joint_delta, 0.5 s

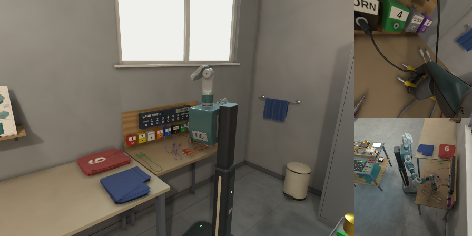R joints 86 74 -123 111 -143 76 -45, 434 -426 815, 9 1 -100, 24 -97 2, 9, tips 15 34 124, 24 57 126, 6 58 125, -10 40 61, -21 40 55. Torso joints 709. Base. Camera -601 1145 1556, 59 -76 -26, -79 -61 0

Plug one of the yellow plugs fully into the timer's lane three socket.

R526569515595493555483491t503522492i498487495m500492496r500501496l500501497 B500500500
